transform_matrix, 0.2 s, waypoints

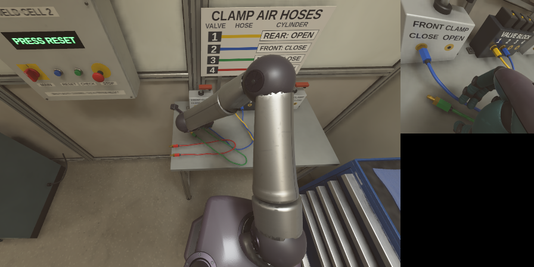R 487 291 60, 13 8 -99, 86 -50 7, 24, tips 15 27 124, 24 66 126, 6 67 125, -10 41 66, -21 39 60. Base. Camera 9 173 762, 52 13 -84, 25 -97 0
matrix: 0.486 0.865 0.126 0.487 0.864 -0.497 0.081 0.291 0.133 0.070 -0.989 0.060; gripper: 0.024; thumb: 0.015 0.027 0.124; index: 0.024 0.066 0.126; middle: 0.006 0.067 0.125; ring: -0.010 0.041 0.066; little: -0.021 0.039 0.060
base: 0.000 0.000 0.000

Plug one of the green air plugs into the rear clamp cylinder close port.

matrix: 0.488 0.873 0.017 0.488 0.872 -0.488 0.025 0.300 0.031 0.002 -1.000 0.046; gripper: 0.025
